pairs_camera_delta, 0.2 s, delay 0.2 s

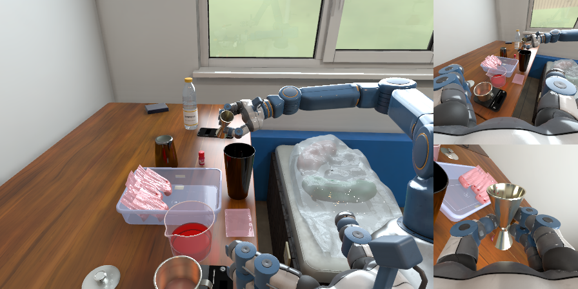R 32 -65 836, -92 35 -15, -38 -85 37, 17, tips 0 -22 115, 15 19 118, -15 16 117. L 92 111 295, -37 -37 85, 93 -21 31, 115, tips 0 72 116, 15 -71 117, -15 -71 117. Camera 1260, -1 -88 -47

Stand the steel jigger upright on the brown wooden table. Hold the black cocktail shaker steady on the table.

R: position x=+0 y=+27 z=+20 rotation rx=-16.5 ry=+5.8 rz=-0.7 grip=-15 thumb thumb_x=+0 thumb_y=+7 thumb_z=-3 index index_x=+0 index_y=-7 index_z=-3 middle middle_x=+0 middle_y=-5 middle_z=-3 | L: position x=+0 y=+0 z=+0
